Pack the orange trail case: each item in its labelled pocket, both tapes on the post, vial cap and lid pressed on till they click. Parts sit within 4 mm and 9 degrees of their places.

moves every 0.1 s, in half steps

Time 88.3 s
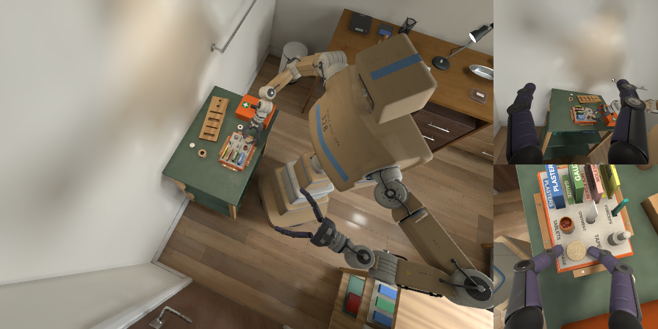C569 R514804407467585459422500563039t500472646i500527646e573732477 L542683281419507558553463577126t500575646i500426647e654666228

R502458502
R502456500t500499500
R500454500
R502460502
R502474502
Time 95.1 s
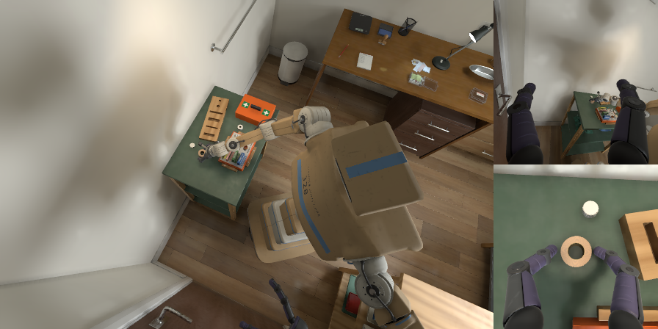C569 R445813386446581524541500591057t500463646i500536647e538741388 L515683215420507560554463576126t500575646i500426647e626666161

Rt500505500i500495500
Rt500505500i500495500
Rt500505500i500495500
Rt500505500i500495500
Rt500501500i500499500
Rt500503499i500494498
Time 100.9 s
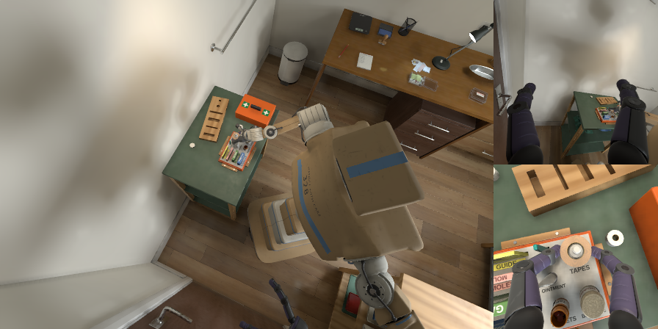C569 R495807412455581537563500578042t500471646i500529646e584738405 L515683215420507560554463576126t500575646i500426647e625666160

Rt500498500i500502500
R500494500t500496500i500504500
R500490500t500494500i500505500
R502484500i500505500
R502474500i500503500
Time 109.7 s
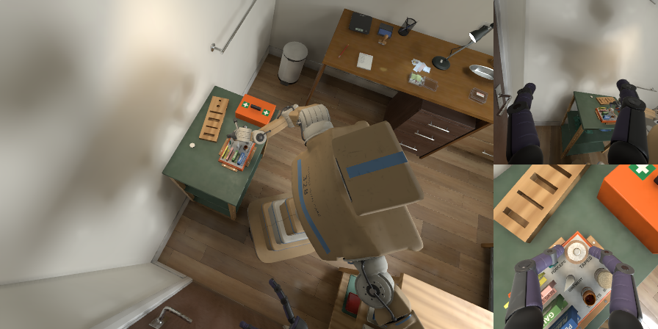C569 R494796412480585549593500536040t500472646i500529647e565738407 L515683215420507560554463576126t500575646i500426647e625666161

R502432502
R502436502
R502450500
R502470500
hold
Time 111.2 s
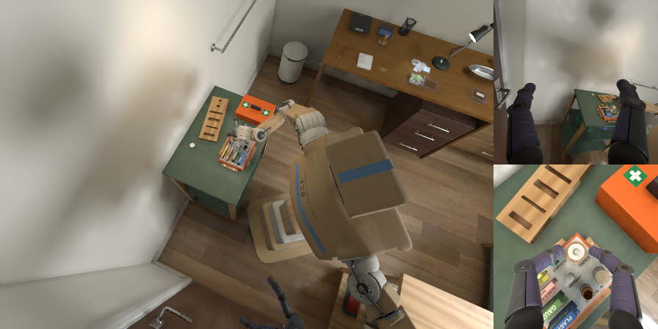C569 R495792412481585549593500536041t500471646i500529647e562742415 L515693215420507560554463576126t500575646i500426647e625673161

hold
hold
hold
R482502499502494500500
R460506495502486500500
R435510489502478502500
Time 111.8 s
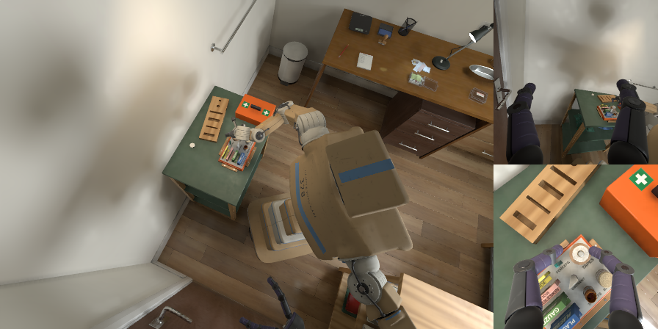C569 R491793412479584549592500540041t500471646i500529647e560743413 L515693215420507560554463576126t500575646i500426647e625672161

R417512486502472502500
R405512485502468502500
R401514485501466504500
R401514485501466504500
R403514485503466505500
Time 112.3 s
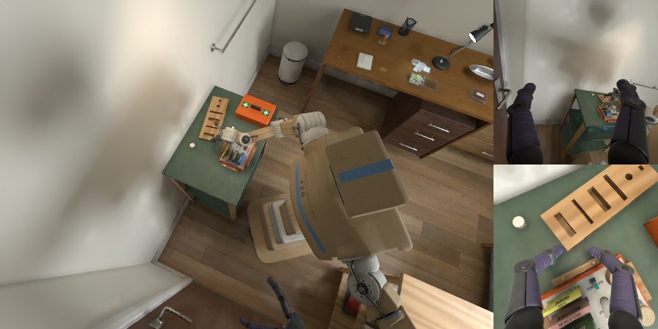C569 R467797408465584543578500563041t500471646i500529647e551753395 L515693215420507560554463576126t500575646i500426647e625672161

R401514485503466505500
R399514484503466505500e444498450
R401514485501466504500e438486463
R401516485501466504500
R409520486501468504500
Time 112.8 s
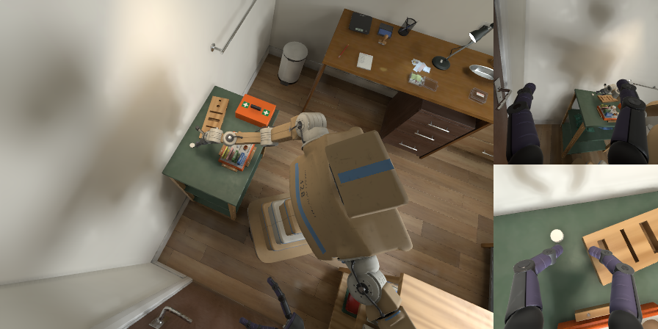C569 R441802403453582533557500582041t500471646i500529647e536751382 L515693215420507560554463576126t500575646i500426647e625672161

R423524489501472504500
R450522493502476502500
R478518498502482502500
R495510503500490502500
hold
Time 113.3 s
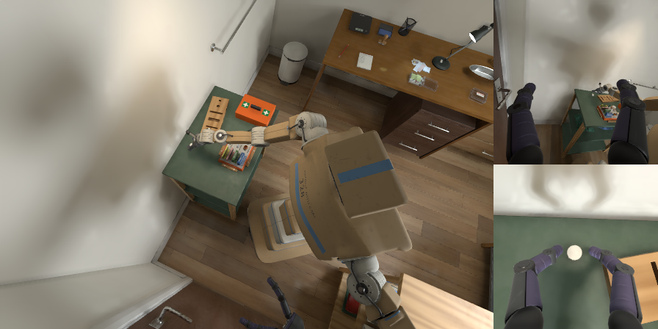C569 R429807401447581525541499591041t500471646i500529647e527746380 L515693215420507560554463576126t500575646i500426647e625672161

hold
hold
R500510500
R500520498
R502522498
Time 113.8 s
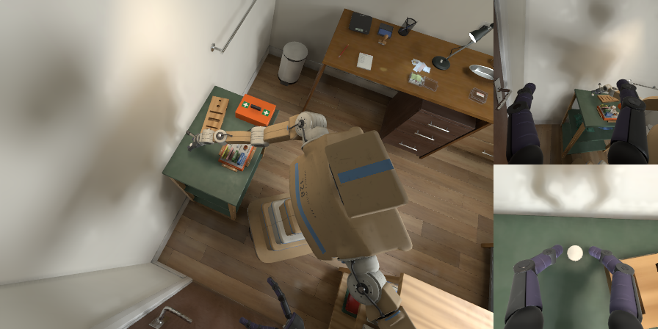C569 R428810401446581524541500591041t500471646i500529647e526746380 L515693215420507560554463576126t500575646i500426647e625672161

R504520501
R502520500
R502516500
R502508500
hold
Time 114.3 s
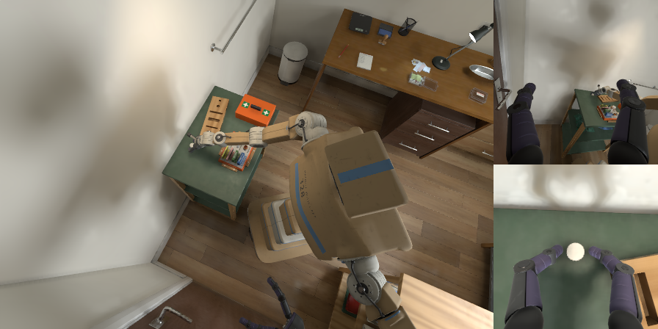C569 R428815401446581524541500591041t500471646i500529647e524744379 L515693215420507560554463576126t500575646i500426647e625672161

hold
hold
R504500501t500506500i500495500
R504504501
Ri500495500
Rt500506500i500495500
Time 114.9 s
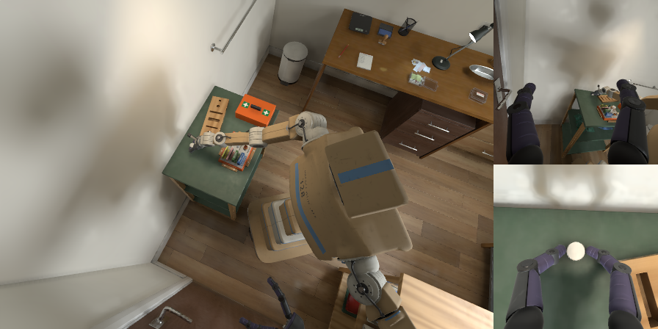C569 R429815400446581524541500591031t500476646i500524647e524744378 L515693215420507560554463576126t500575646i500426647e625672161

Ri500495500
Rt500506500i500495500
Rt500503499i500497499
Rt500506498i500492497
Rt500509496i500487495
Ri500486495
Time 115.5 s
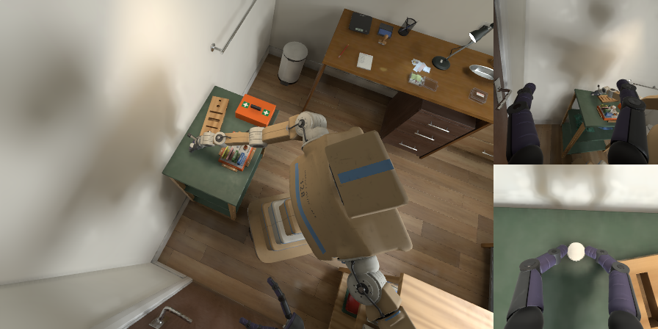C569 R429815400446581524541500591025t500480646i500521646e524744378 L515693215420507560554463576126t500575646i500426647e625672161

R502492502t500510497
R504484501500498500500i500487496
R506468501500492500500t500508498i500489497
R516456501500484502500t500505498i500493498
R541444499500478502500e564534531
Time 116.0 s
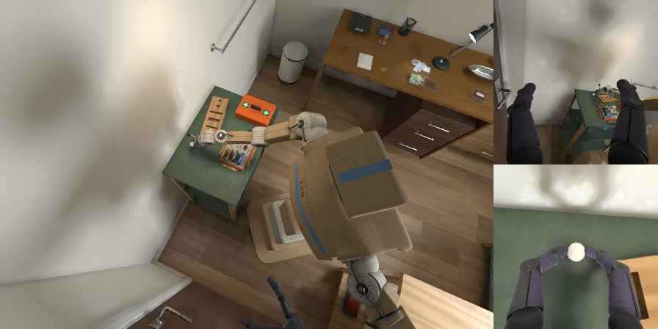C569 R430810400445581521536500593025t500480646i500521646e528747381 L515693215420507560554463576126t500575646i500426647e625672161

R567444498498474500500i500492498
R588452497500474500500t500507498i500490497
R602466496500474500500i500489497
R607478494500476500500t500508497i500488496
R609484495498476500500t500509497i500486496e574528470
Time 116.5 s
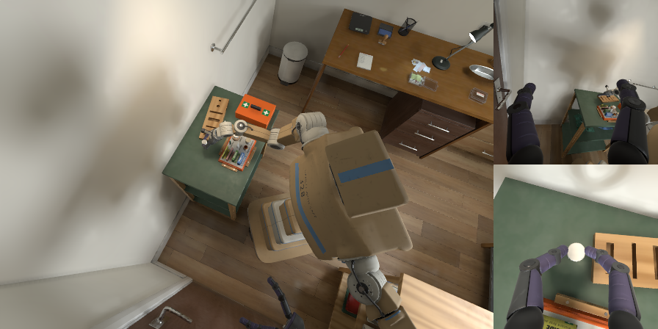C569 R452800399441580509514500599025t500480646i500521646e551758382 L515693215420507560554464576126t500575646i500426647e625672161

R606488496498476500500e558520470
R609488495498476500500e546514471
R609490495500476498500e547506500
R609490495500476498500e567494544
R612490495498474498500e594480575
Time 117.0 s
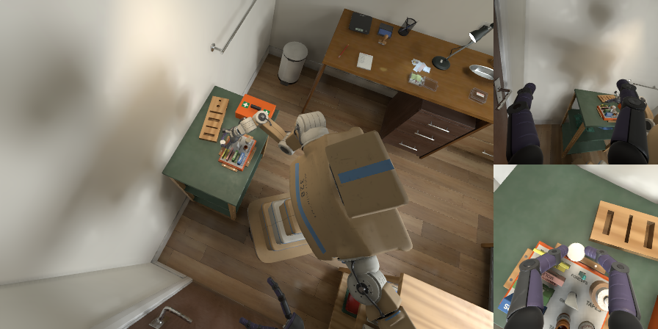C569 R479796397440580498494498600024t500480646i500521646e567760380 L515693215420507560554463576126t500575646i500426647e625672161

R611490493496474497500e609466582
R607490492496474497500e616452577
R603492490496474499500e617442565
R587504491496476499500e599442548
R566518495496478499500e574452529
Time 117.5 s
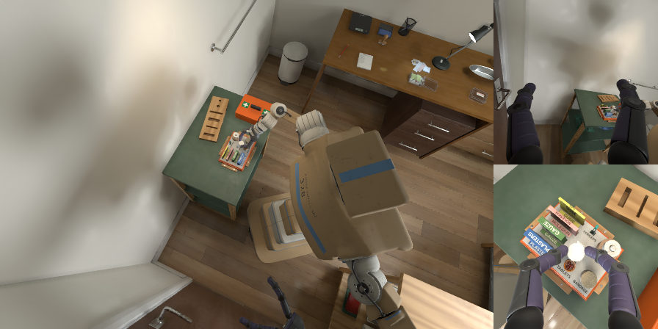C569 R505795395443581485473499596024t500480646i500521646e595749397 L515693215420507560554463576126t500575646i500426647e625673161

R539528499498484500500t500507498i500488497e539474511
R518532501500488500500t500505499i500492498
R506522499t500504499i500494498
R502508500
hold
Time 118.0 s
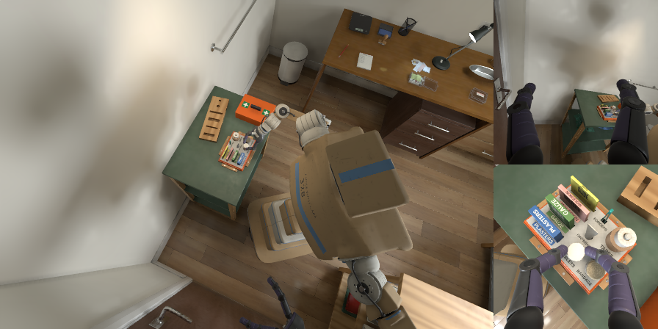C569 R510801395445581479464500593025t500479646i500521647e601746398 L515693215420507560554463576126t500575646i500426647e625673161

hold
R500500500
R496500499
R496502499
R498504500
R500506500
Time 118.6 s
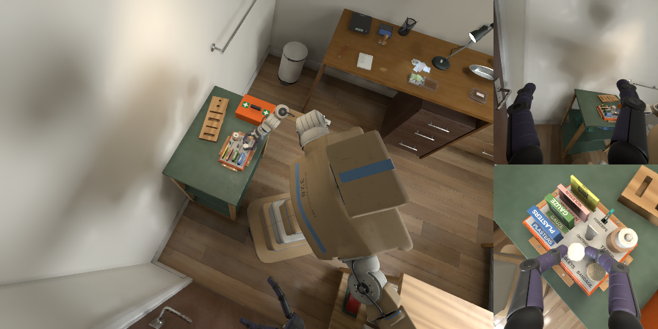C569 R510802395445581479464500593025t500479646i500521646e600746398 L515693215420507560554463576126t500575646i500426647e625673161

R500508502
R502510502
R502510500
R500506500
R500502500
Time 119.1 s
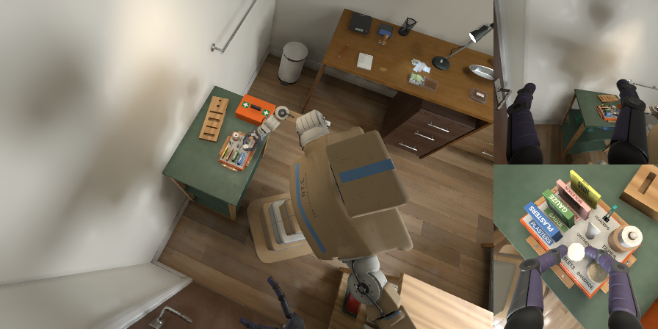C569 R510804395445581479464500593025t500480646i500521646e600747396 L515693215420507560554463576126t500575646i500426647e625673161

hold
R502500500498500500500i500493498
Rt500506498i500491498
Rt500507498i500490497
Rt500503499i500495499
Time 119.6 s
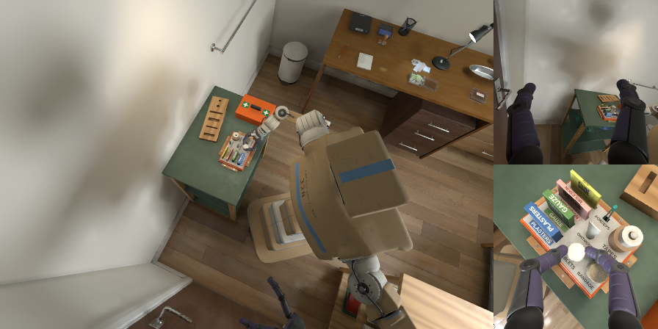C569 R510804395445581479464500593025t500480646i500521646e600747397 L515693215420507560554463576126t500575646i500426647e625673161

R500498500t500499500i500500501
R500496500t500497500i500502500
Rt500496500i500504500
R500494502
R500490502t500497500i500502500
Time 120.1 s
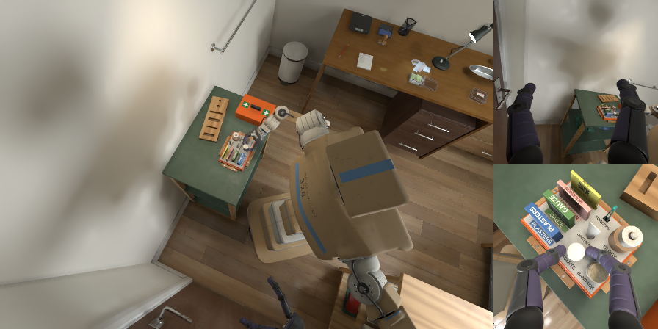C569 R510804394445581479464500593032t500476646i500525647e600747397 L515693215420507560554463576126t500575646i500426647e625673161

R502484502
R502482500
R500484500
hold
hold
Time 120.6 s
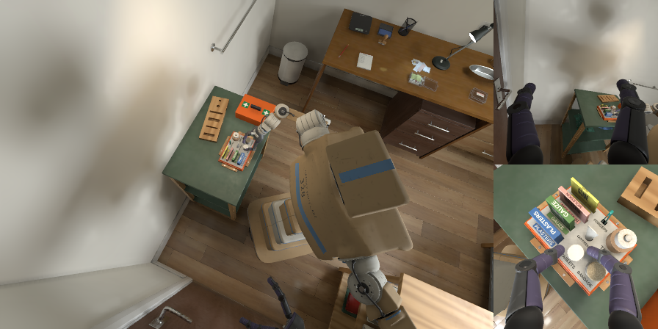C569 R510801394445581479464500593035t500474646i500525647e600746398 L515693215420507560554463576126t500575646i500426647e625673161

R502498502
hold
Rt500505500i500495500
hold
Rt500505500i500495500
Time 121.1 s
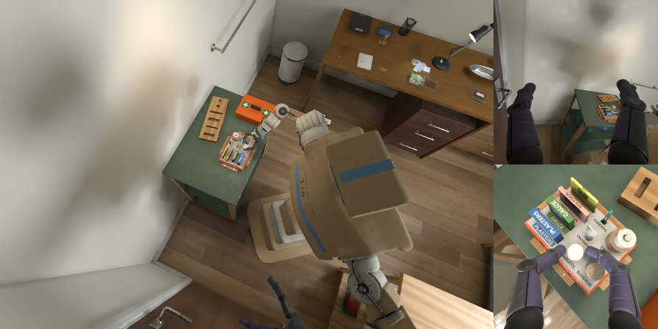C569 R510801395445581479464500593028t500478646i500522647e600746398 L515693215420507560554463576126t500575646i500426647e625673161

Rt500505500i500495500
Rt500505500i500495500
Rt500505500i500495500
Rt500505500i500495500
Rt500505500i500495500
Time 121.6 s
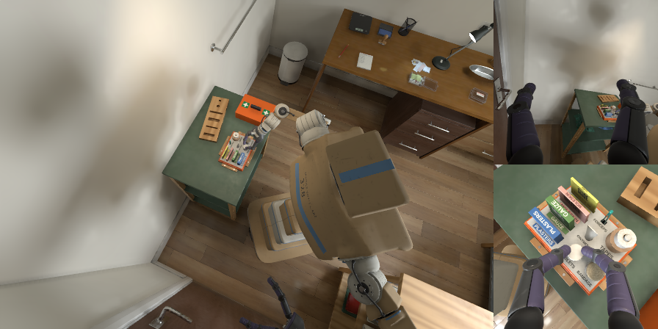C569 R510801395445581479464500593014t500485646i500516647e600746398 L515693215420507560554463576126t500575646i500426647e625673161

Rt500505500i500495500
Rt500505500i500495500
Rt500505500i500495500
Rt500505500i500495500
Rt500504500i500494500
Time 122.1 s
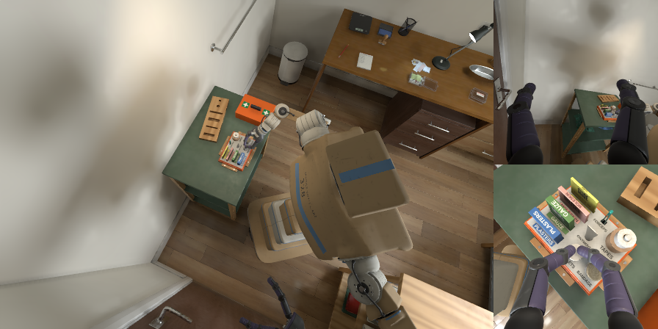C569 R510801395445581479464500593000t500493646i500509647e600746398 L515693215420507560554463576126t500575646i500426647e625673161

Rt500503499i500495498
Rt500510495i500485493
R502502502t500513494i500482491
R504504503t500505498i500492497
R502508502t500503499i500495498
R502512502t500511495i500484492
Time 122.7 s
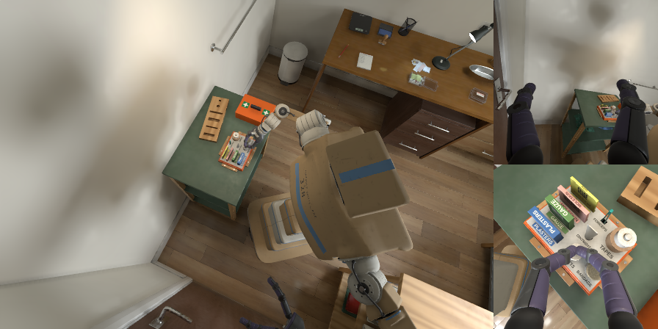C569 R510801395445580478464500593000t500495646i500506647e600746398 L515693215420507560554463576126t500575646i500426647e625672161

R502516500t500518490i500473484
R502520502t500522487i500468479
R502522502i500468480
R504524503
hold
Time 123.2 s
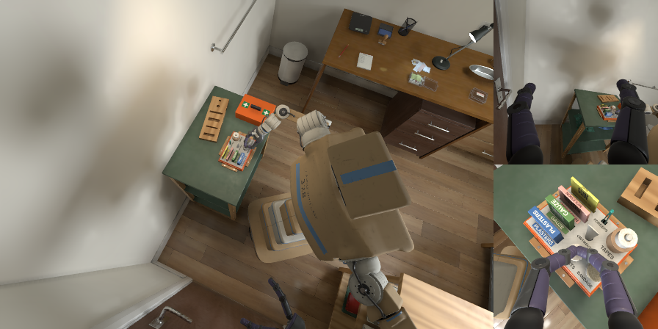C569 R510802395444580478464500593000t500496645i500506646e600746397 L516693214420507560554463576126t500575646i500426647e624673161

R502524502501500496500
hold
hold
R502516502t500517490i500472483
R502508502t500504496i500488493
R502500502t500489500i500507499
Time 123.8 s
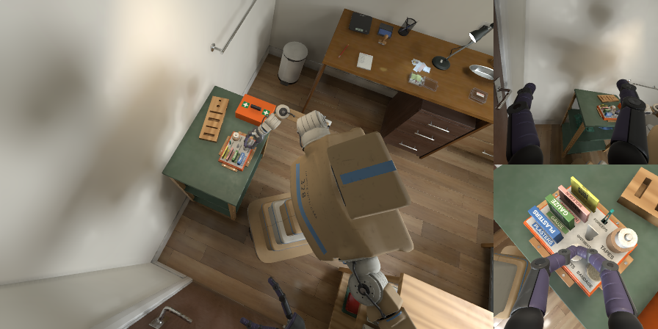C569 R510802395444580478464500593000t500495645i500506646e600746398 L515693215420507560554463576126t500575646i500426647e624673161

R502490502t500484501i500515501
R502480500t500486502
R502470500
R502470500
R500472500e502482525
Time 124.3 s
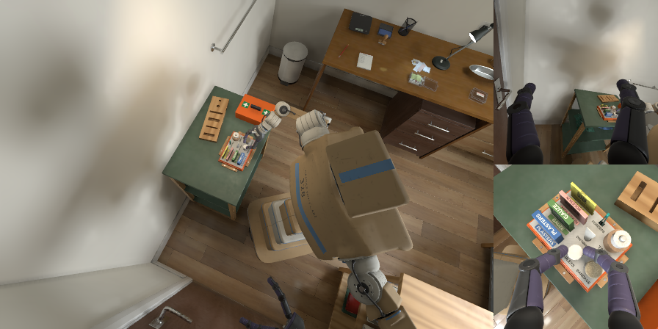C569 R510797395445581479464500593024t500480646i500520646e600744401 L515693215420507560554464576126t500575646i500426647e625673161

R500482502
hold
hold
R500498500
B500500499
B496497491
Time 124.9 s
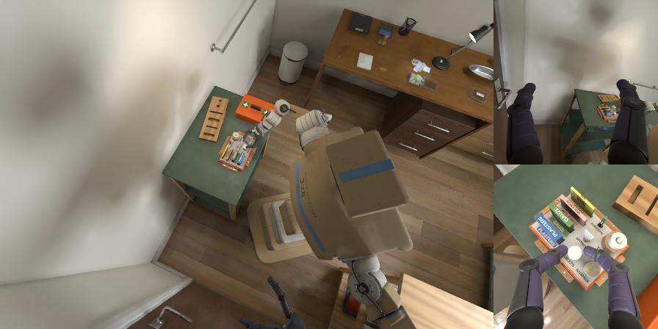C569 R510795395445581479464500593024t500479646i500520646e601742403 L515693215420507560554463576126t500575646i500426647e624673161

B489492477
B480486461
B473481446
B468478435
B465476428
